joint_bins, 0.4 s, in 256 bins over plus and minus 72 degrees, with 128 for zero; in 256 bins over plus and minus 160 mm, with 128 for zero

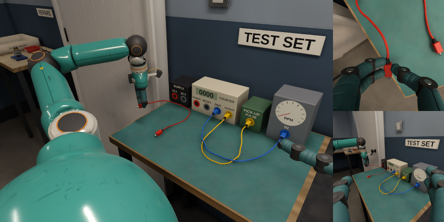R joints 43 66 40 137 117 -57 85, 384 -174 285, 40 91 -7, 92 -40 3, 126, tips 0 -75 146, 12 74 147, -12 74 147. L joints 121 117 -78 119 101 -95 98, 405 447 87, 8 13 -99, -37 -92 -15, 7, tips 0 12 144, 12 -12 146, -12 -13 146. Torso joints 342. Base. Camera 16 -254 514, 50 70 -51, 80 -60 -5

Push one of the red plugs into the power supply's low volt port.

128 128 128 128 128 128 128 255 128 128 128 128 128 128 128 128 128 126 131 132 133 117 139 81 0 128 128 128 128 128 128 128 128 128 128 128 128 128
